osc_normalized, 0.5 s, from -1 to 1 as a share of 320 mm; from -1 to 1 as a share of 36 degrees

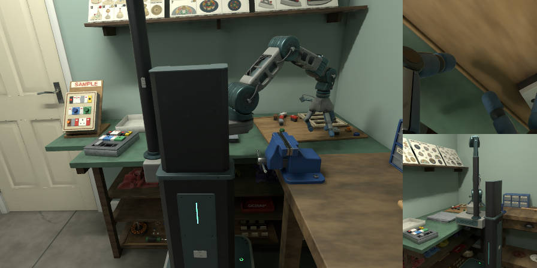R 329 -560 66, 0 0 -100, 12 -99 0, 54, tips 0 -36 157, 124 0 138, 0 36 157, -123 0 139. Base. Camera -894 -99 539, 92 10 -37, 8 -100 -6

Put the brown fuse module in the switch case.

[-0.001, 0.001, -0.054, -0.008, 0.011, -0.001, 0.33, 0.000, 0.000, 0.000, 0.000, 0.000, 0.000, 0.000, 0.000, 0.000, 0.000, 0.000, 0.000, 0.000, 0.000, 0.000]
